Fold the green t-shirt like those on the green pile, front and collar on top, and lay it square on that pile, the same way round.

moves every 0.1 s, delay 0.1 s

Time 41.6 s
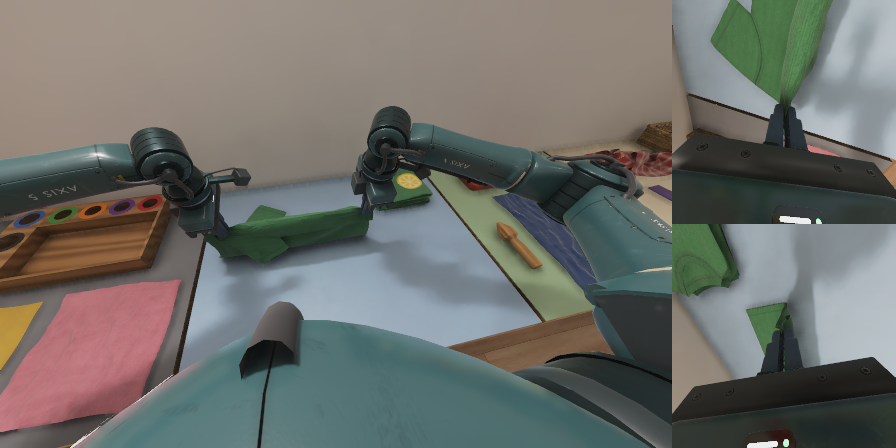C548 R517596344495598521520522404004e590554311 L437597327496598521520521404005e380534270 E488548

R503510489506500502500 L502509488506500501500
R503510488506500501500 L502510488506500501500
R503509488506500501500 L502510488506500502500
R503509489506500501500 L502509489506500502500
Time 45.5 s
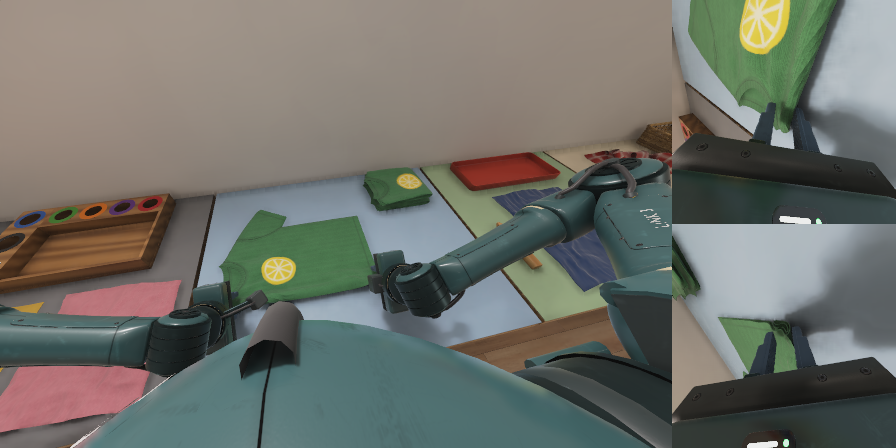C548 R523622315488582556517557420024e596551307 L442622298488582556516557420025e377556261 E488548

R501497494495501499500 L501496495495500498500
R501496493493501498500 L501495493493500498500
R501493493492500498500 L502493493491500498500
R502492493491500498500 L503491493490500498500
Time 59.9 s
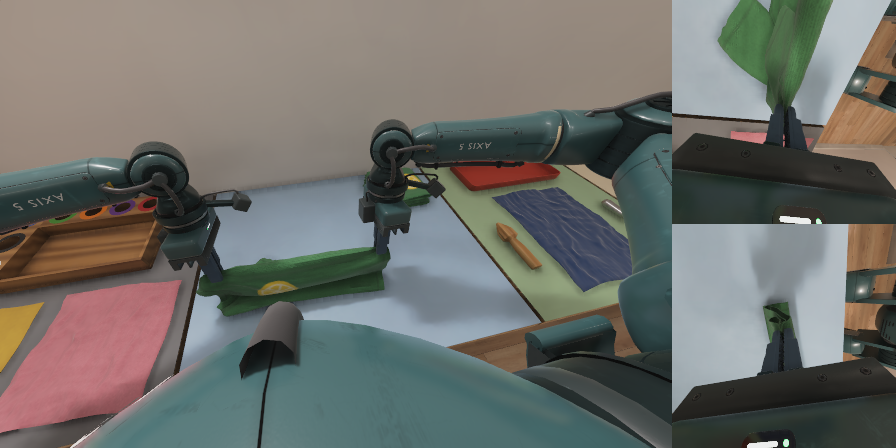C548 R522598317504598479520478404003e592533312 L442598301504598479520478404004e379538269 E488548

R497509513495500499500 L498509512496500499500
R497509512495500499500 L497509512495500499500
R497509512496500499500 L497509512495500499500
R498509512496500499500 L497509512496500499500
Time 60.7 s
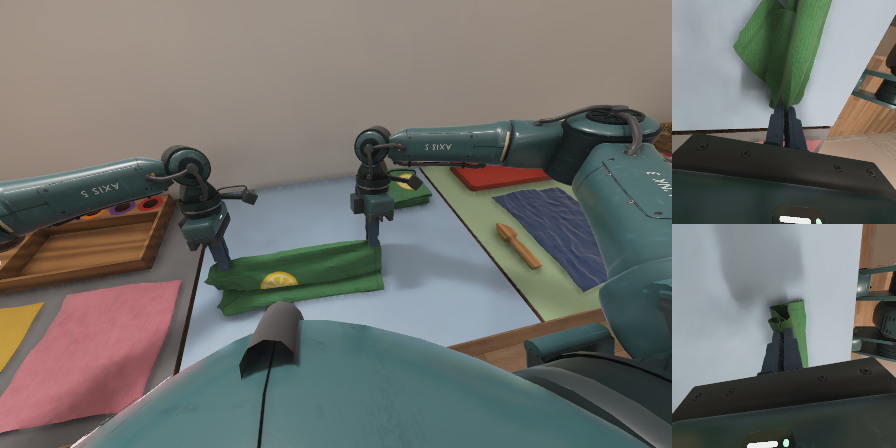C548 R520605327506594466519466408003e583539316 L440605311507594466519465408004e385542275 E488548

R497510511496500499500 L498510511496500499500
R498510511496500499500 L497510511496500499500
R498510511496500499500 L497509511496500500500
R498510511496500499500 L498510511496500500500
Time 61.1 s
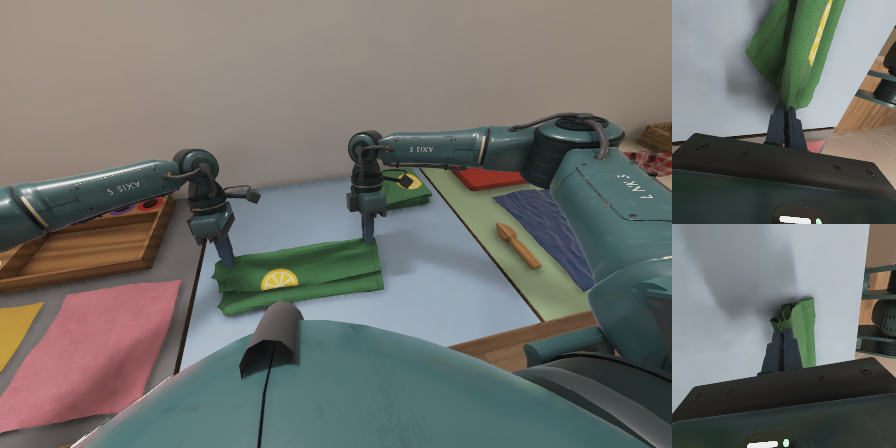C548 R518610332508591460519460410003e578542318 L439610316509591460519459411004e389545279 E488548

R498510511496500499500 L498510511496500499500
R497510512496500499500 L497510511496500499500
R497510511497500499500 L497509512497500499500
R497510511498500500500 L498510512
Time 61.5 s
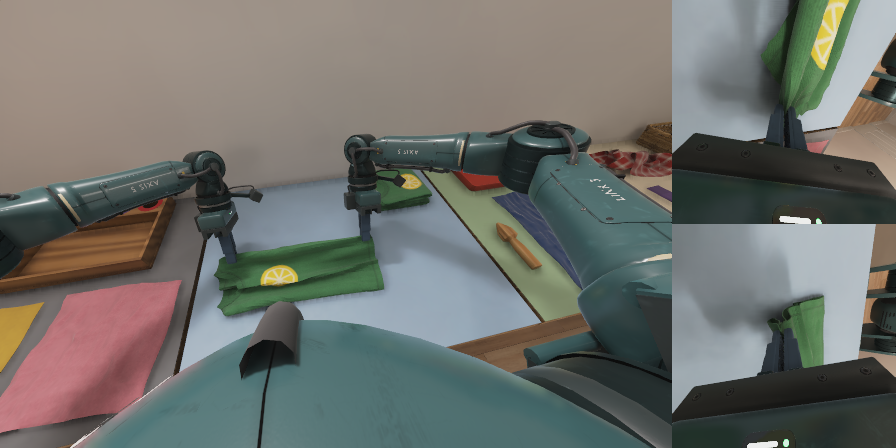C548 R518614337509589455518454413003e571545320 L438614321510589455518454413004e394548283 E488548

R498509512498500500500 L497509512499500500500
R498509512 L497509512498500500500
R497510512499500499500 L497510513
R497510511499499499500 L497510512498500500500
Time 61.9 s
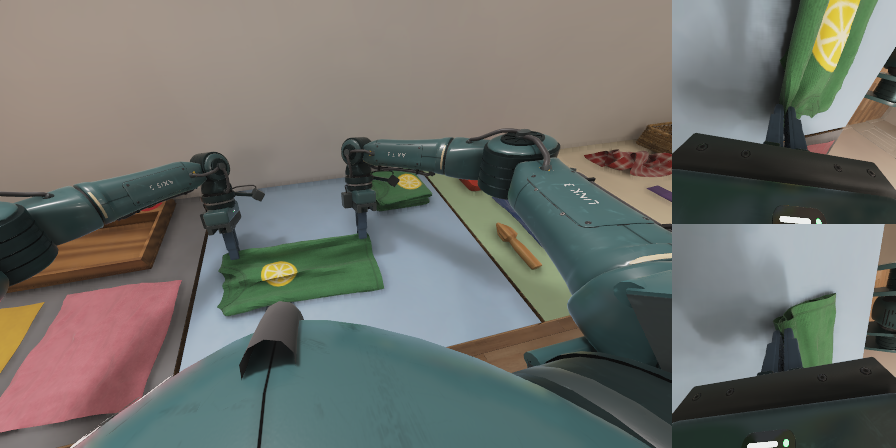C548 R517618342509587452518451415003e565548321 L437618326510587452518451415004e400551286 E488548

R498509510498499500500 L497508511
R499507509 L498507509499501500500
R499505507499500500500 L499505507
R498504504 L499504505499500500500
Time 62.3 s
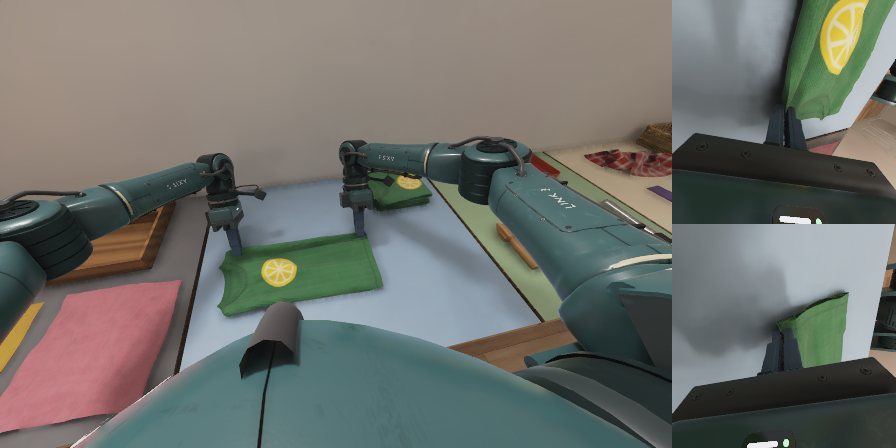C548 R516622347510586450518449416003e558551321 L436622331510586450518449416004e407553290 E488548

R499502502
hold
hold
hold
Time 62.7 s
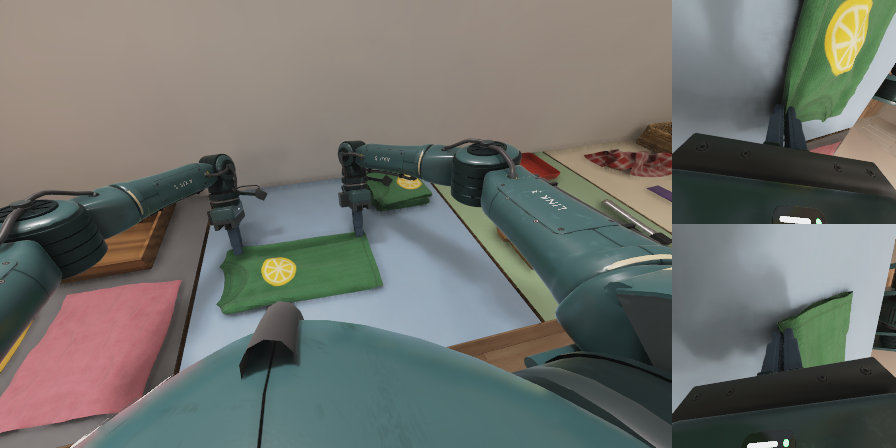C548 R515623348510586450518449416003e556552321 L436623332510586450518449416004e409554291 E488548

hold
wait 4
R500499500500500500521 L500499500500500499520
R500498500 L500498500
R500498500 L500498500500500500500
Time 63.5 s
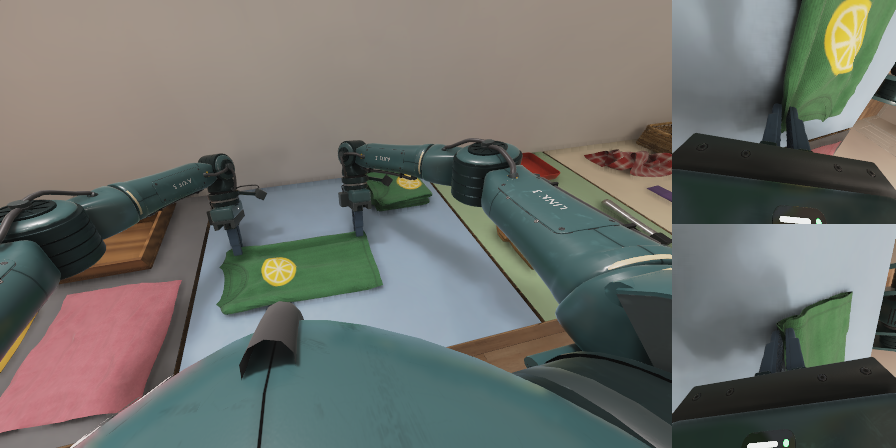C548 R515622348510586450518449416011e556552321 L435622332511586450517449416014e409554291 E488548

hold
hold
hold
R499498503501500500500 L500498503501500500500
R499496506503501500500 L499496505503500501500
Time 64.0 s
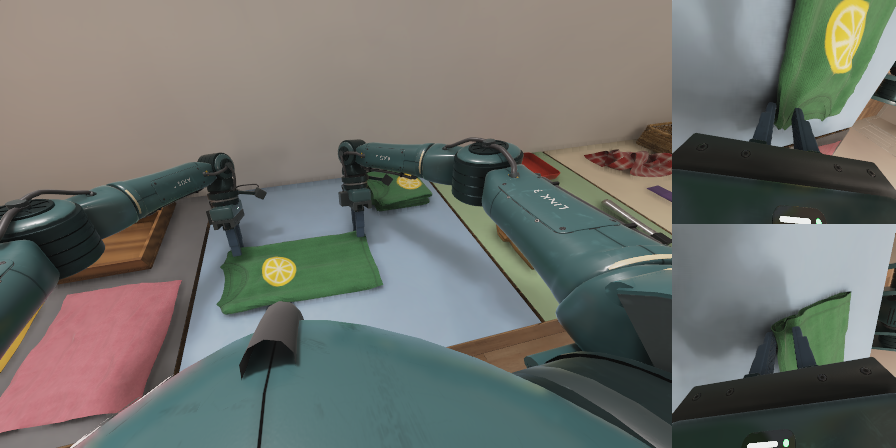C548 R515622348510586450518449416024e556551321 L435622332510586450517449416024e409554291 E488548

R498493509505501501500 L498493508505500501500
R498491511507500501500 L498492509507500502500
R498489509508500502500 L499490508509500502500
R499489506509500502500 L499489506510500502500
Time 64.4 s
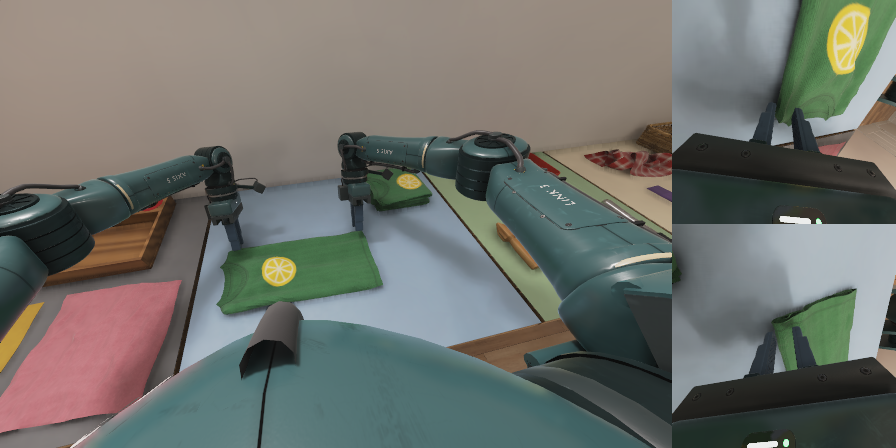C548 R514619352509590457518456412024e557549321 L435619336508590457518456412024e407551290 E488548

R500488504510500502500 L499487504510500502500
R499488503510500502500 L499487503509500502500
R499487502510500502500 L499487502510500502500
R500487500510500502500e518486498 L500487501510500502500
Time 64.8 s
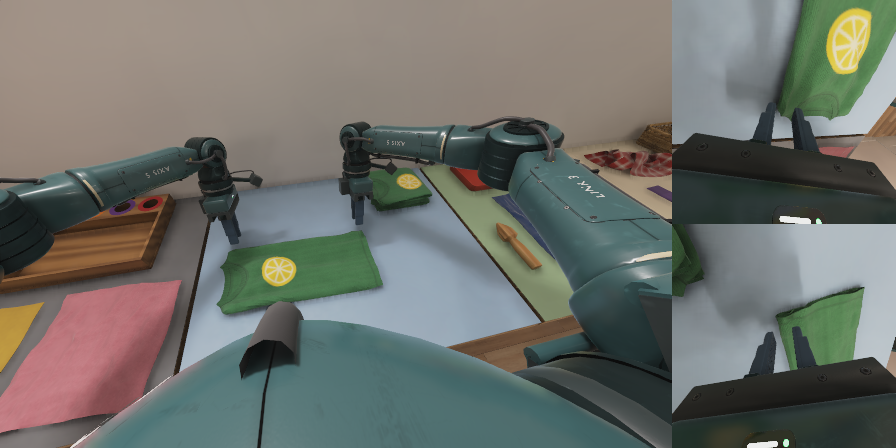C548 R514614354506595471519470407024e564544321 L434614337506595471519470407024e400547287 E488548

R501486497510500502500e519484497 L501487497510500502500e484486491
R502486494509500502500 L501486494509500502500
R502487492508501502500 L502487491508500502500
R502489491507501502500 L502489491507500502500
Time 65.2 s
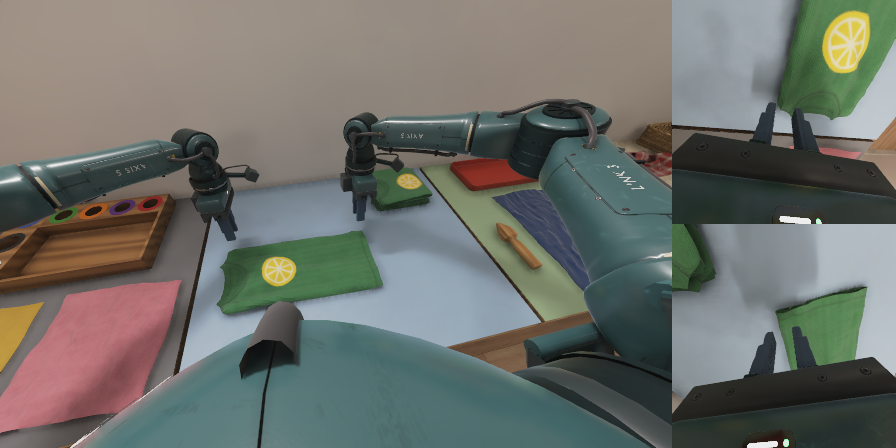C548 R514608352503599485520484403024e572538320 L435608336503599485520485403024e393541283 E488548

R502491492506500501500 L502491492506500501500
R502493494504500501500 L501494494504500501500
L500497497502500500500
hold
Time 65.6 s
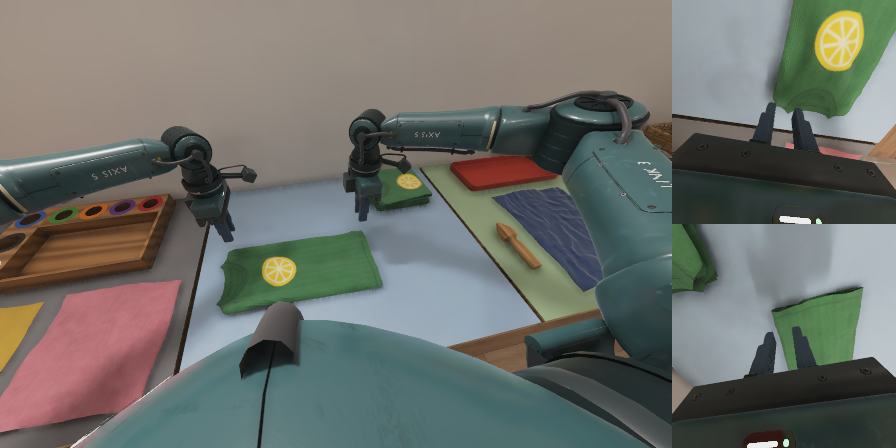C548 R515604349501600493520492402024e579535318 L435604333501600493520493402024e388538279 E488548

R500500500
hold
R500500499500499500525 L501500500500499500526
R500500498501497500500 L501500500500498500500
R501500495502495500500 L502500501501496500500
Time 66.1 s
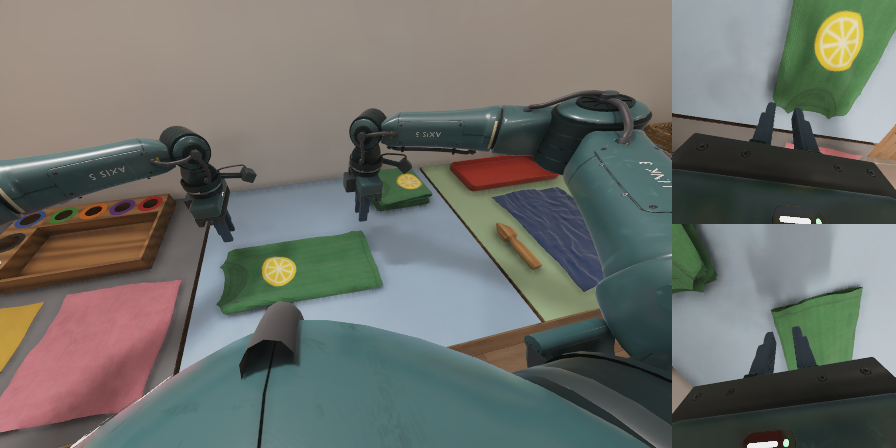C548 R515604349501600492520492402027e579535318 L435604333502600493521493402026e388538278 E488548

R501500490503492500500 L503500501502492501500
R501500487503489500500 L504500501502489501500
R501501484504487500500 L506500502502486500500
R500501482505485500500 L508500502503485500500
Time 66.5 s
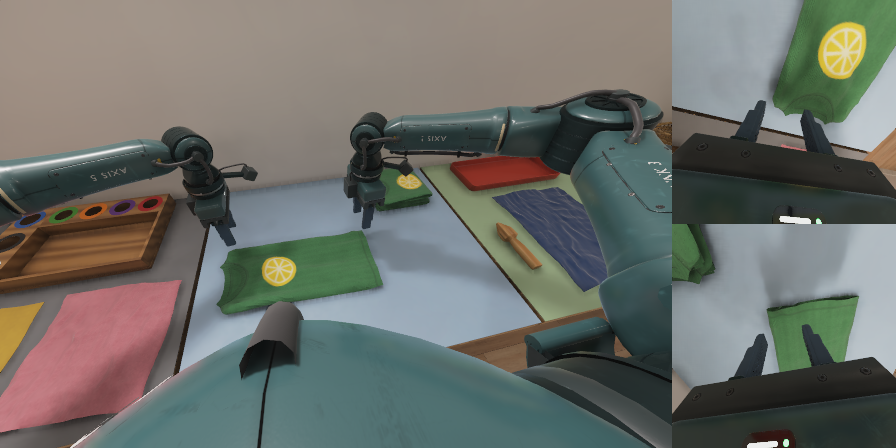C548 R515604345502600496531496405049e581534317 L437604333501600495531495405050e388538279 E488548

R498501481505484500500 L509500502503485501500
R497500481505485500500 L509501502503485501500
R496501482505485500500 L509501502503484500500
R494501482504484500500 L509501502503484500500
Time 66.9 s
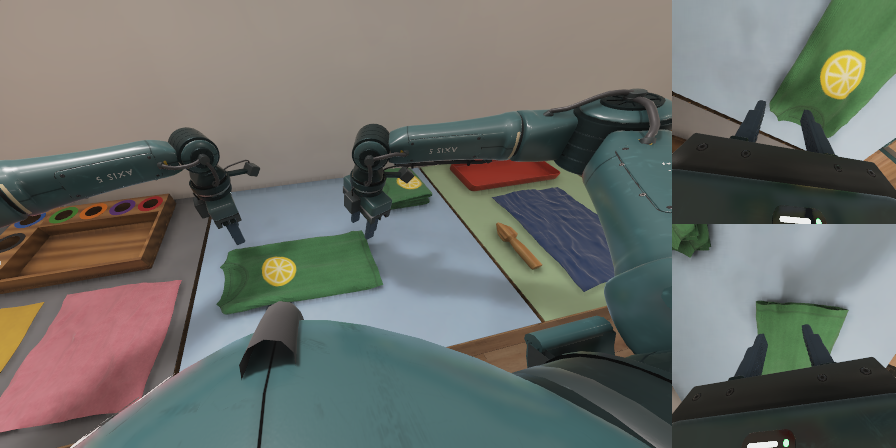C548 R515604337502600504551503414049e584533316 L440605334501600500551499414050e389538279 E488548

R493501483504484500500 L510501502503484500500
R492501484505484500500 L511501502503484500500
R491502484505484500500e495495502 L511501502503484501500
R489502485505484500500e493496503 L512501502503485501500
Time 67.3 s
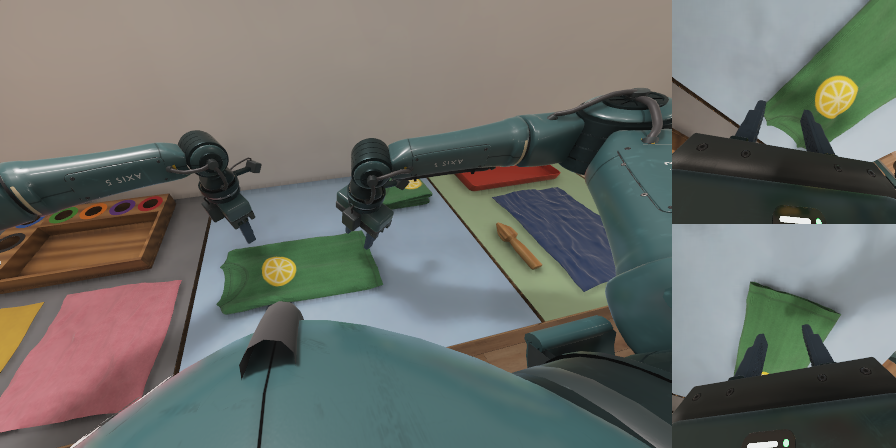C548 R512605330500599511570508429049e584533316 L445605335501600504571503429050e390538281 E488548

R488501487505484500500 L512502502503485500500
R488502487504485499500 L512502502504484499500
R486502487504485498500 L514502502504484499500
R484503486504484497500 L515503501504484499500
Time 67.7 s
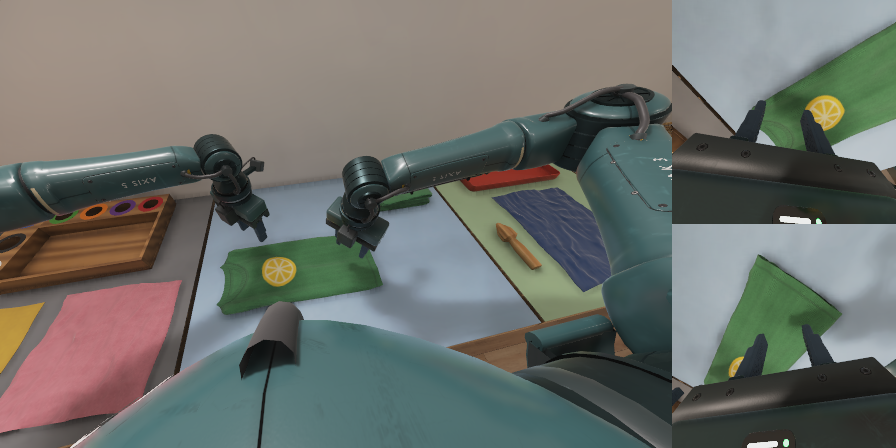C548 R507606324497598518585512448049e581533317 L450606335499600509585506448050e393539283 E488548

R483504485505484497500 L517504501504484498500
R482505485505485497500 L517505502504484498500
R481506485504485497500 L518506502504484498500
R480507485504484497500 L519507502504484498500
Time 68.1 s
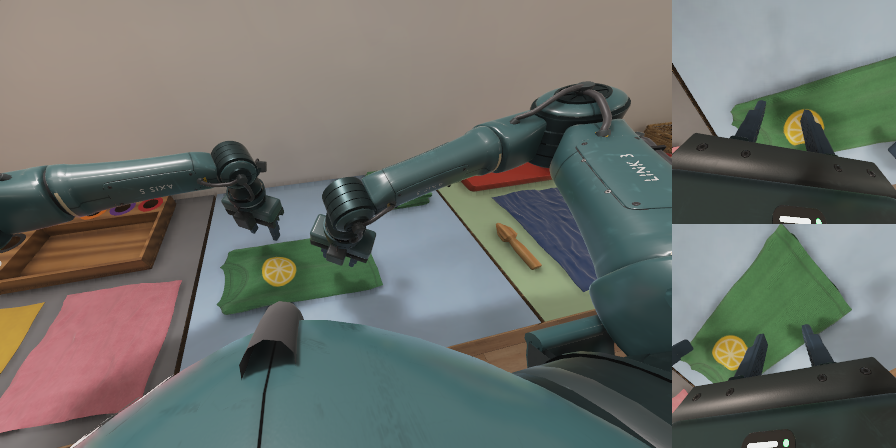C548 R499608318496597524595511470049e572533320 L457608336498599514595506470050e396541286 E488548

R479507485505484497500 L519508501504484498500
R478508485505485497500 L518508501504484498500
R478510486504485497500 L518509502504484498500
R479512487504485497500 L517511503503485498500e517505509
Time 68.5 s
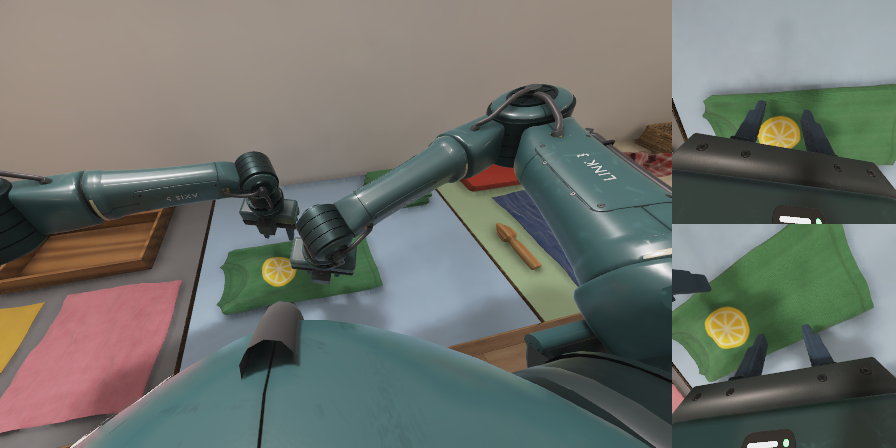C548 R490611311495595530600507494049e559534322 L465611336497598520600504493050e402543289 E488548

R481514490503486497500e470504499 L515515503503486498500
R483517493503488497500 L512517503503488498500
R486516496502491497500 L509516501502491498500
R490513496501494498500 L506513501501493499500
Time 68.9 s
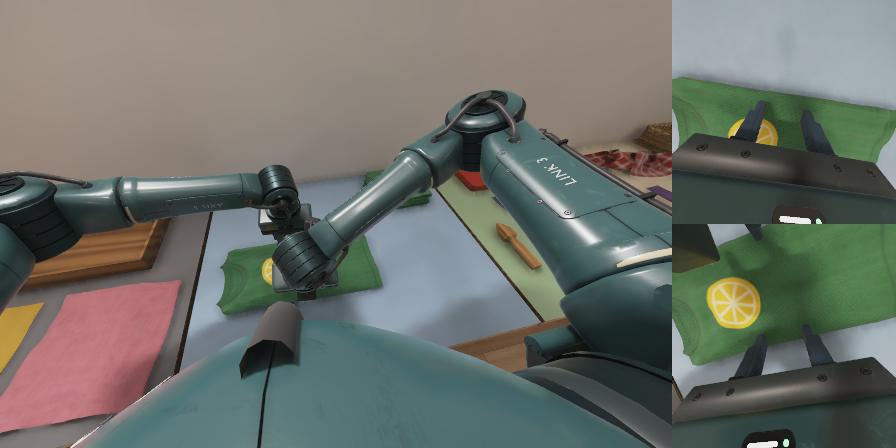C548 R482617307493594533599502515049e547536322 L471617338495597523599501514050e408546292 E488548

R495506498 L504507501
R499502500500499500500
hold
R500500500
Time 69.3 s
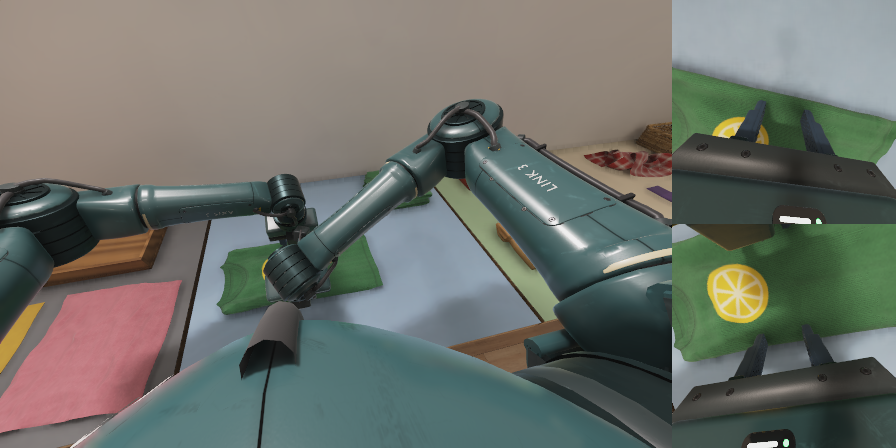C548 R479620306493594534598500520049e543538322 L473620338495597524598500521050e410549292 E488548

R500500500 L500501500
R500505500 L500506500
R500511500 L500512500
R500512500 L500513500
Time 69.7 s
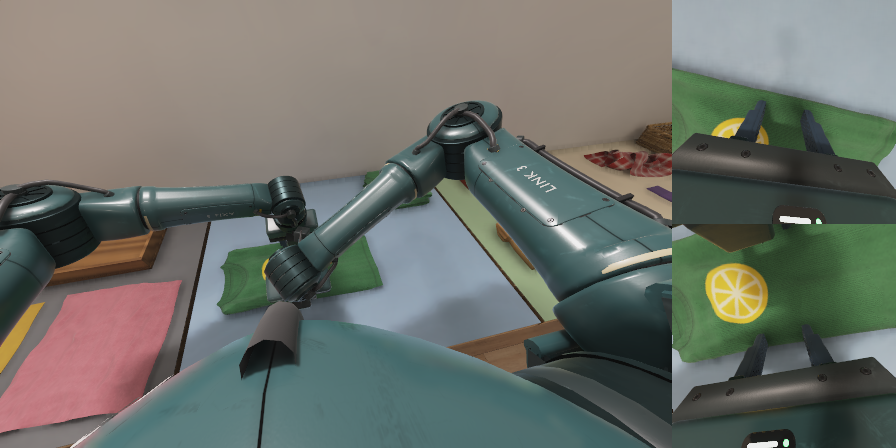C548 R479622306493594534598500520049e543539322 L473622338495597523598500520050e410549292 E488548

R500509500 L500510500
R500506500 L500506500
R500504500
R500504499
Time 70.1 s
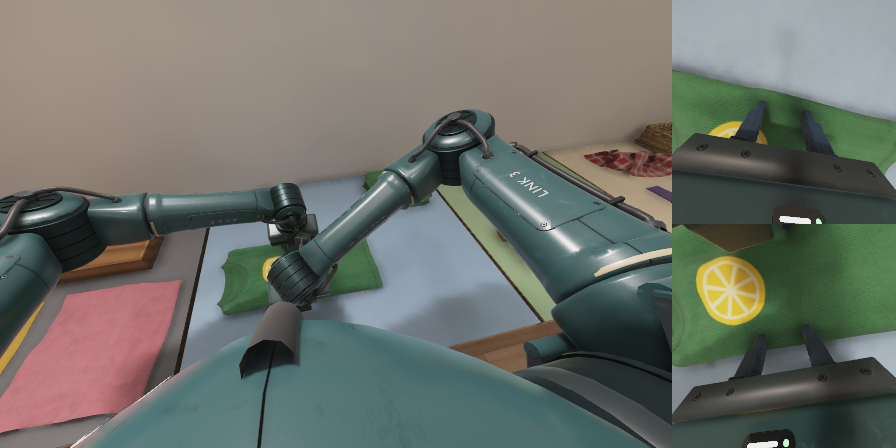C548 R479625307493594534598500520049e542541322 L473625338495597524598500520050e411552292 E488548

L500504500
R500503499
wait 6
R500503500499500500493 L499504499500500500493
hold
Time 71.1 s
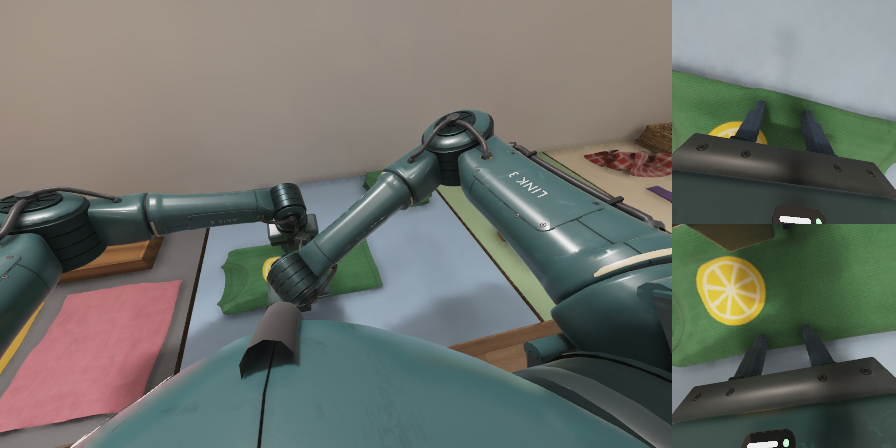C548 R479625307493594534598500520049e542541322 L473625338495597524598500520050e411552292 E488548

hold
L500504500
R501503500500500500497 L500504500499500500496
hold
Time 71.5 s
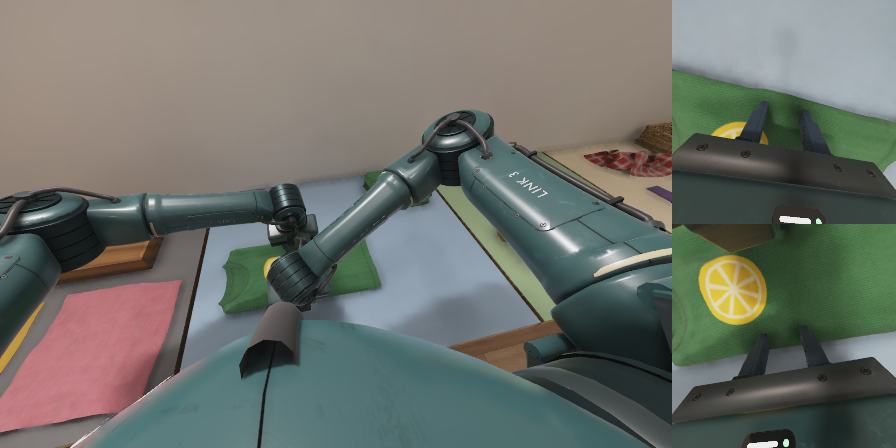C548 R479625307493594534598500520043e542541322 L473625338495597524598500520043e411552292 E488548

hold
hold
R500503500499500500494 L499504499500500500495
hold
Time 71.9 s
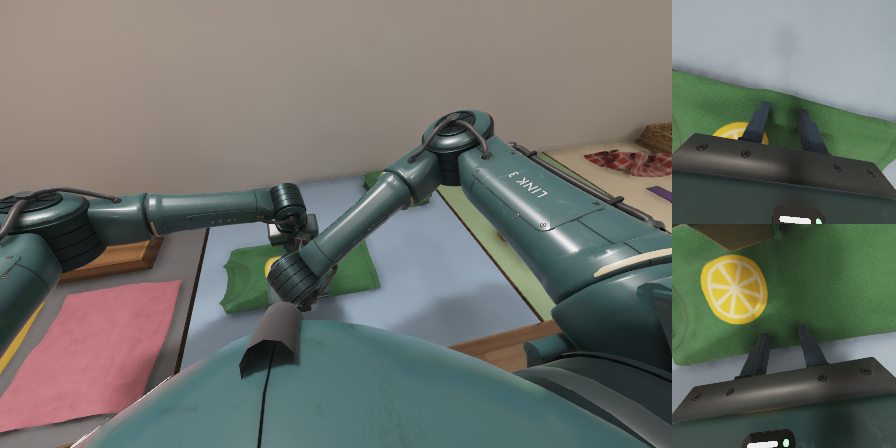C548 R479625307493594534598500520036e542541322 L473625338495597524598500520036e411552292 E488548

hold
R501504500
R501503500500500500496 L499504499499500500495
hold
L499505500
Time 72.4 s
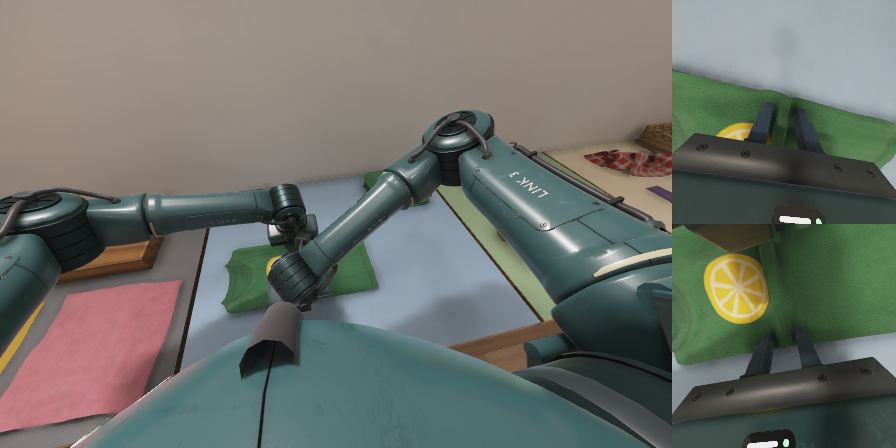C548 R479625307493594534598500520031e542541322 L473625338496597524598499520031e411552292 E488548

hold
R500504500499500499495 L499504500499500501496
hold
R501503500
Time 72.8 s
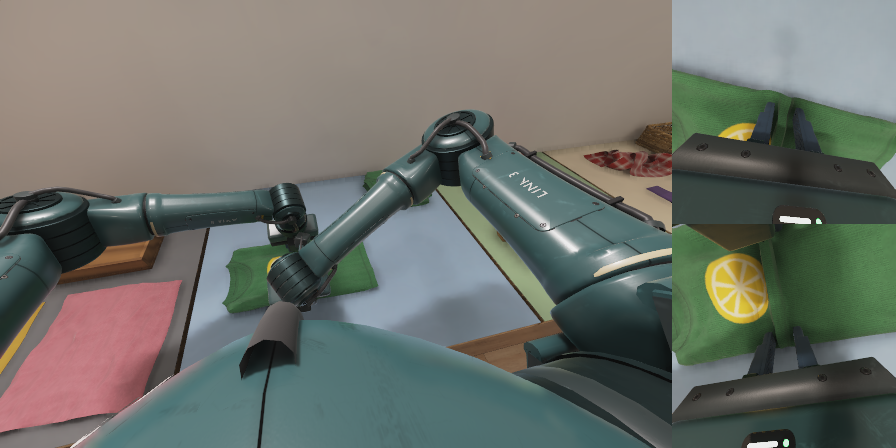C548 R479625307493594534598500520026e542541322 L473625338495597524598500520027e411552292 E488548

hold
R501503500500500500495 L499504499500500500494
hold
hold
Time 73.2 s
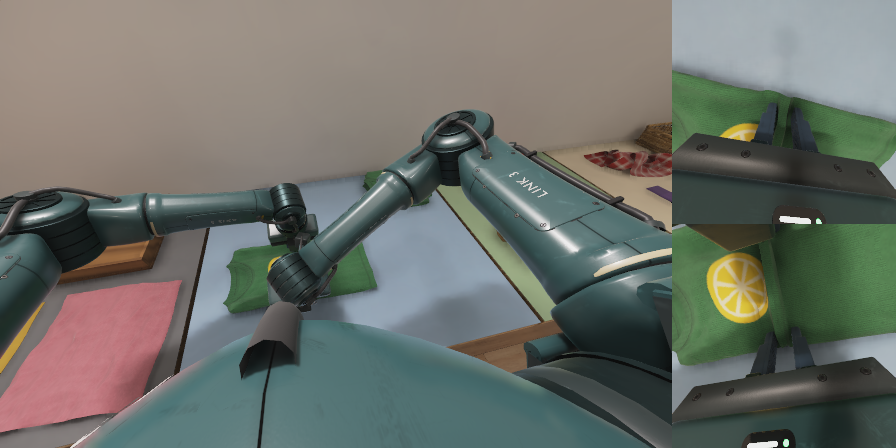C548 R479625306493594534598500520022e542541322 L473625338495597524598500520022e411552292 E488548

R500504500
R500504500499500500495 L499504500499500500495
R501503500
R501503500 L500505500
hold
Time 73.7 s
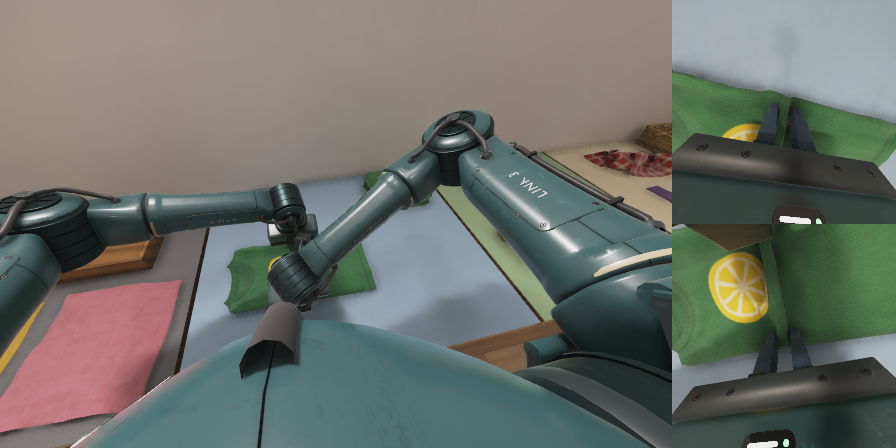C548 R479625307493594534598500520017e542541322 L473625338495597524598500520018e411552292 E488548

R500503500500500500496 L499504499500499500494
hold
R501504500
R500500500 L500500500500500500500
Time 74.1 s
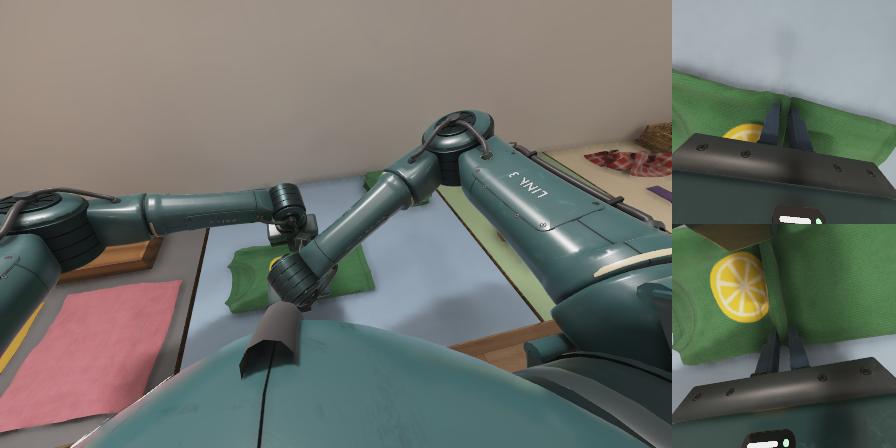C548 R479625307492594535598500520014e542541322 L473625338495597524598499521014e411552292 E488548

hold
hold
hold
hold
hold
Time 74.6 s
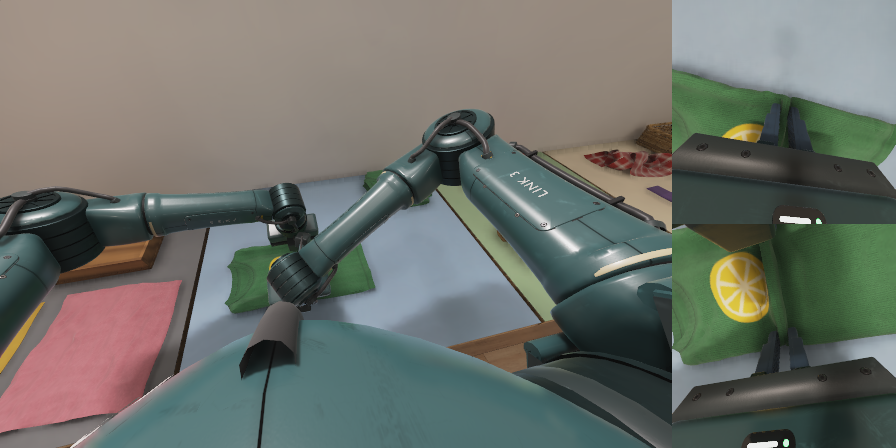C548 R479625306493594534598500520014e542541322 L473625338495597524598499521013e411552292 E488548

R500501501500500500493 L500502500500500500494
R500502501500500500493 L500502500500500500494
R500503500500500500494 L500503500500500500494
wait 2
L499504501
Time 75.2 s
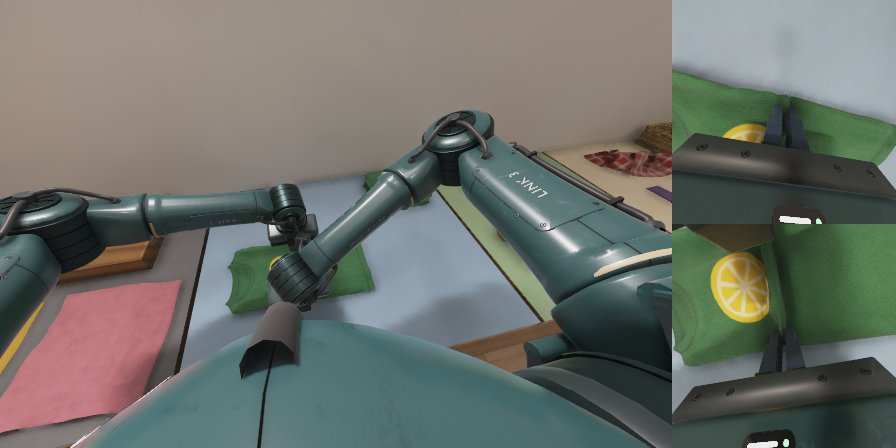C548 R479625307492594535598500520007e542541322 L473625338495597525598499521008e411552292 E488548

R500503500
L499503500
hold
hold
hold
L499504500
R500502500
hold
R500503500
L499503500
hold
hold
hold
L499504500
hold
hold
R500502500
hold
R500503500 L499503500
hold
hold
hold
L499504500
hold
hold
hold
hold
hold
L499503500
hold
hold
L499504500
hold
R500502500
hold
R500503500
L499503500
hold
hold
hold
L499504500
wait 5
L499503500
hold
R500502500
hold
hold
hold
R500500500 L499501500
R500497500 L499498500
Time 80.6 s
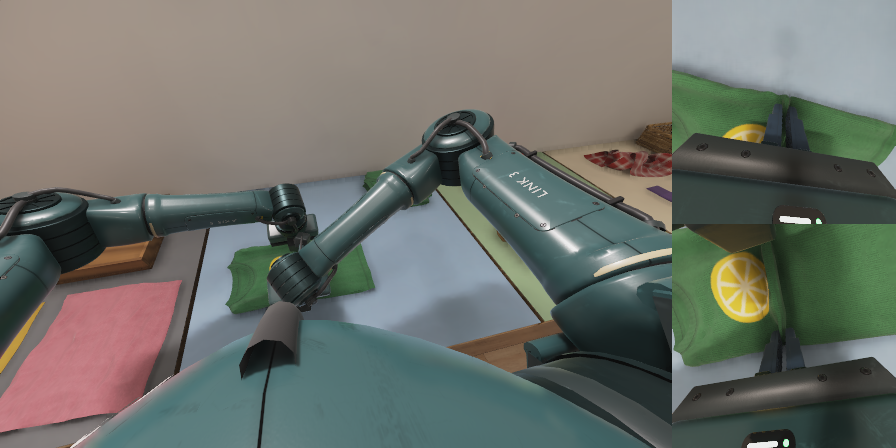C548 R479625307492594534598500520007e542541322 L473625338496597525598499521008e410552292 E488548

R500492500 L499493500
R501487500 L500488500
R501484500 L500484500499500500500
R500482500 L499482500
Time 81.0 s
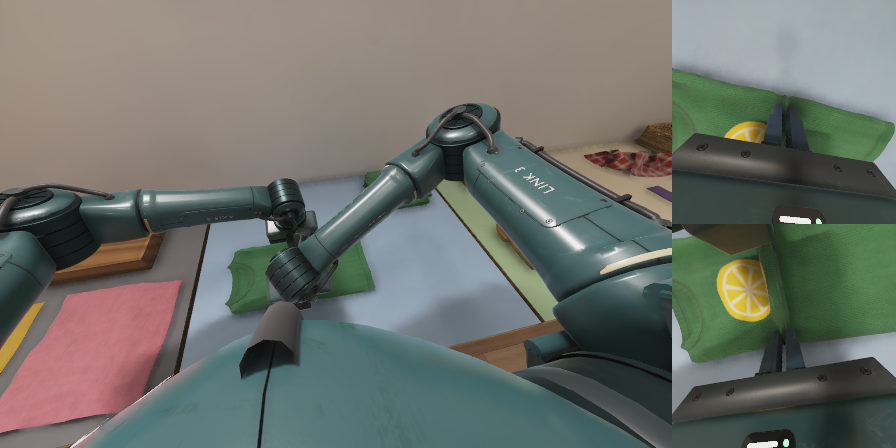C548 R479621306492594534598500520007e543539322 L473621338495597524598500521007e410550292 E488548

R500482500 L499481500
R500482500499500499500 L500482500500500501500
R501482500500500499500 L500482501
R500481501501500500500 L500482501501500500500
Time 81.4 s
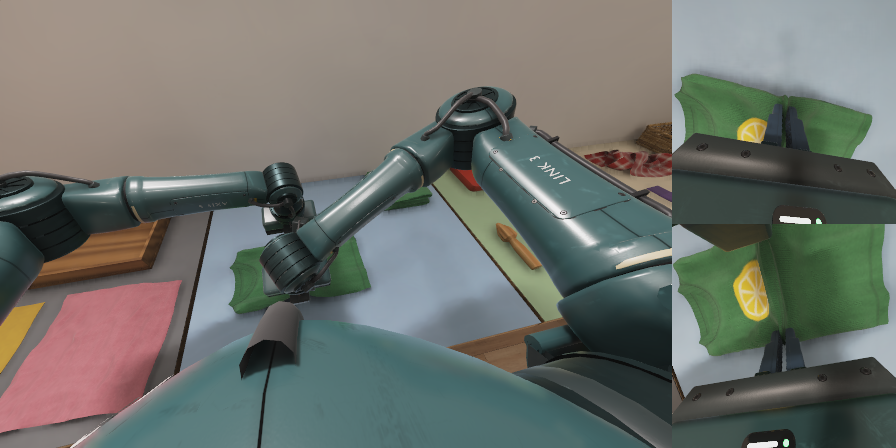C548 R479613306493594534598500520007e544534322 L473613338495597524598500521007e409546292 E488548

R500482500 L500481501502500500500
R500482501502500501500 L500481500
R500482501 L500482501502500501500
R500482501502500500500 L500482501
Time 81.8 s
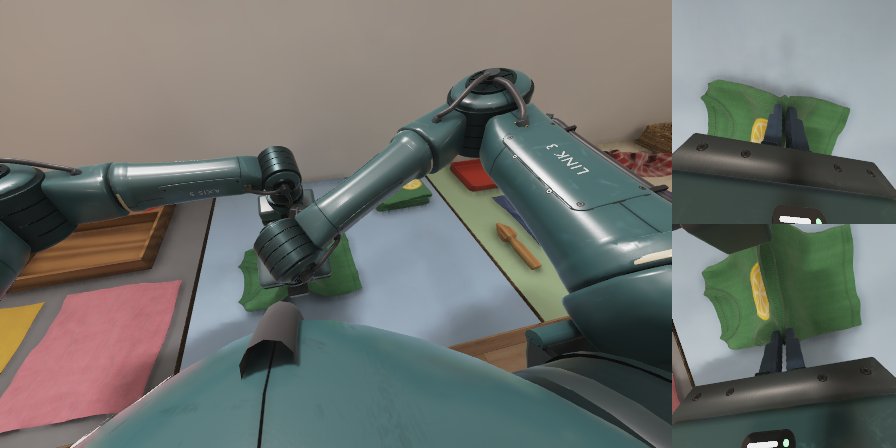C548 R480605307492593536598500520007e545529322 L473605338494597525598500521007e408542292 E488548

R500482500502500500500 L500482500502500500500
R500481501502500500500 L500481501502500500500
R500482501502500500500 L500482501502500501500
R499482501502500500500 L500482501
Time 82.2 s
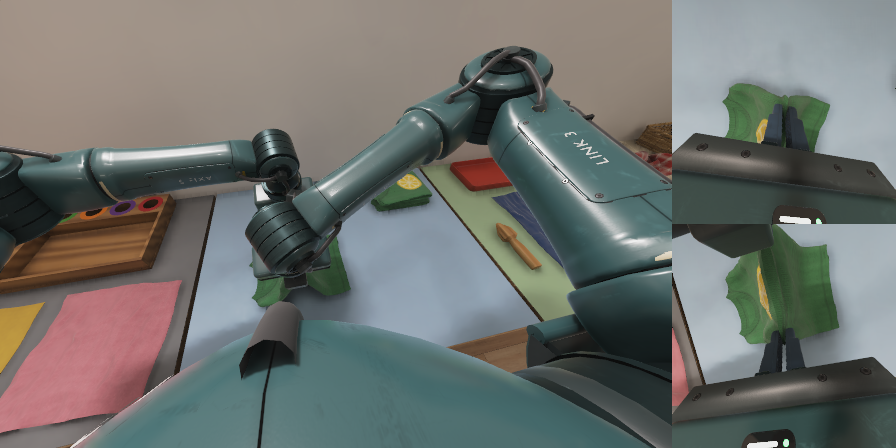C548 R479597307492592538598500520007e546525321 L473597339494596528598500521007e407538292 E488548

R500482501502500501500 L500481501502500500500
R500482501502500501500 L500482501502500500500
R500482501502500500500 L499482502502500501500
R499482503502500500500 L500482503502500501500
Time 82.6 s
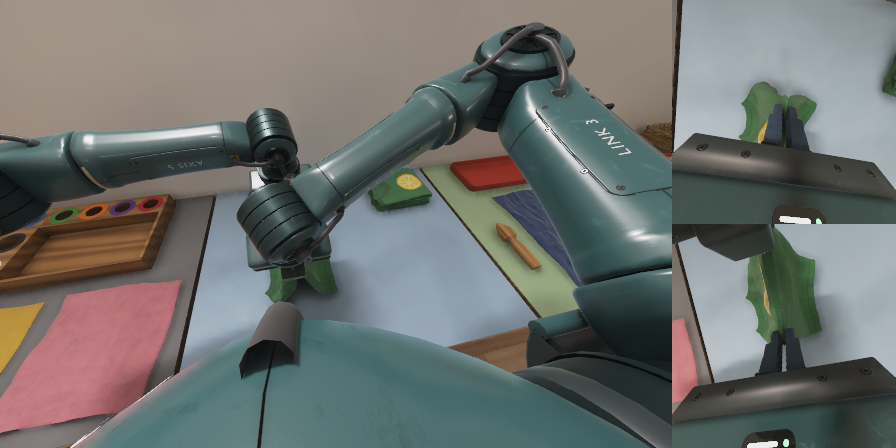C548 R479589307491591541598500520007e547520320 L472590339493595531598500520007e407534292 E488548

R499482504503500500500 L500482504503500500500
R499482505503500501500 L499482505503500500500
R498482507503500501500 L498482507503500501500
R499483509503501500500 L498482508503500501500
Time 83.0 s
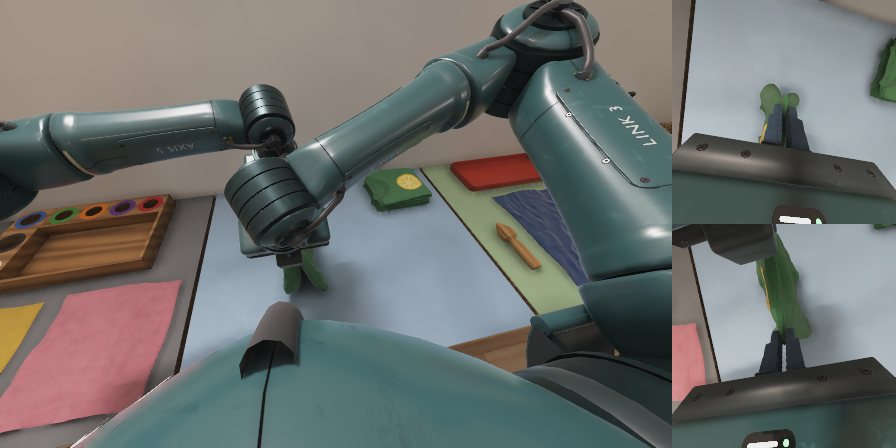C548 R479581309490589544598501521007e548515319 L472582341492593535598500520007e407531291 E488548

R498484510503500500500 L498483509503500500500e501488499
R497484510503500501500 L497484510503500500500
R498486510503500501500 L498486511503500501500
R498488511503500501500 L498488512503500501500
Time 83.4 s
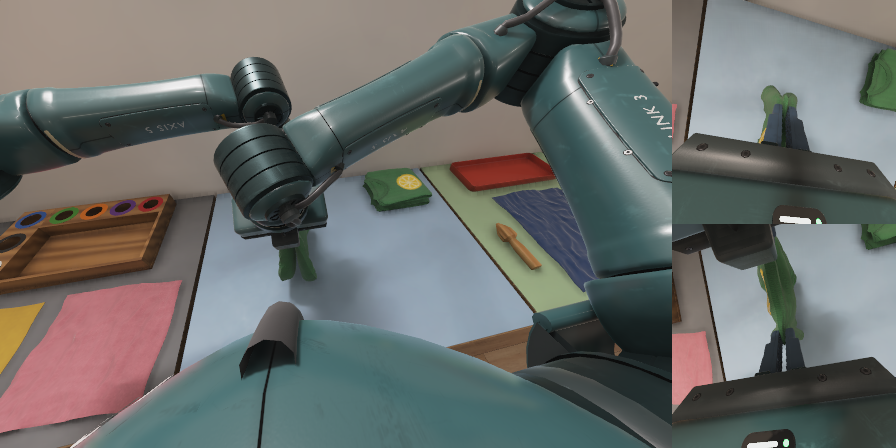C548 R478574314490587548598500520007e550512318 L471575345492592539598500520007e407526291 E488548

R497489514503500501500 L497488514503500501500
R496489515503500500500 L497489515503500500500
R497491515502500500500 L497492514502500500500
R497493513502500500500 L497493513502500500500
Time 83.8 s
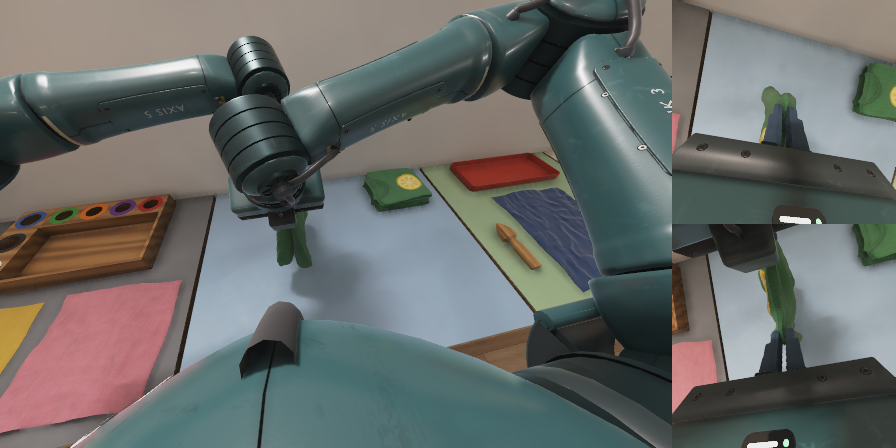C548 R477570319489585552598500520007e551510318 L470570351491590543598500520007e409524291 E488548

R498495511502500501500 L498495511
R498497507 L498497508501500501500
R499498504
L500499501501500500500
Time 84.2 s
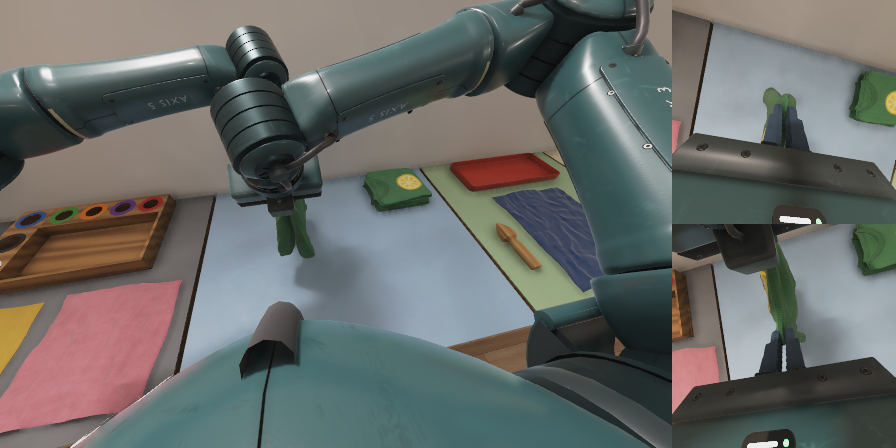C548 R476568323489584553598500520007e552509317 L469568355490589544598501520007e410523292 E488548

hold
hold
hold
hold
